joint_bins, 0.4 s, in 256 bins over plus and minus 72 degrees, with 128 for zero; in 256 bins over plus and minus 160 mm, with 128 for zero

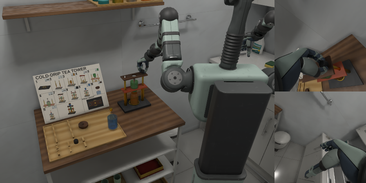R joints 164 52 57 126 75 -16 -20, 418 -238 428, 0 0 -100, 100 0 0, 81, tips 13 -10 103, 18 89 104, 3 90 105, -11 90 102. L joints 143 3 -1 109 29 -6 36, 526 335 250, -2 2 -100, -64 -77 -1, 17, tips 14 -25 104, 21 -54 106, 6 -54 105, -8 -34 49. Torso joints 757. Base. Camera -768 360 879, 85 1 -52, 1 -100 0

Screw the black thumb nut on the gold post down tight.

128 128 128 128 128 128 128 255 128 128 128 128 128 128 128 128 128 128 128 128 137 155 109 129 74 133 29 5 128 128 128 128 128 128 128 128 128 128 128 127 128 128 128 128
